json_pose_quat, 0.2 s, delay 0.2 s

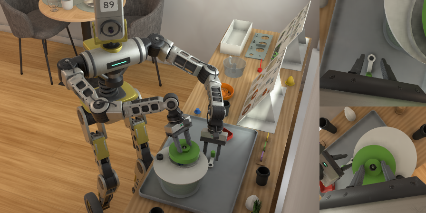R 567 75 185, 37 10 -92, 25 -97 0, 47. L 577 213 66, 24 -26 -94, -74 -67 0, 46. Base. Camera 1714 -675 1461, -69 38 -61, 49 87 -1
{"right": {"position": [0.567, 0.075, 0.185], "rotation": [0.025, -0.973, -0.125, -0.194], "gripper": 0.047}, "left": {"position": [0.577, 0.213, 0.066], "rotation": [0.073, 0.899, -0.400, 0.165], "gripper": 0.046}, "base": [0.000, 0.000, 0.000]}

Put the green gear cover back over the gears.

{"right": {"position": [0.567, 0.076, 0.168], "gripper": 0.037}}
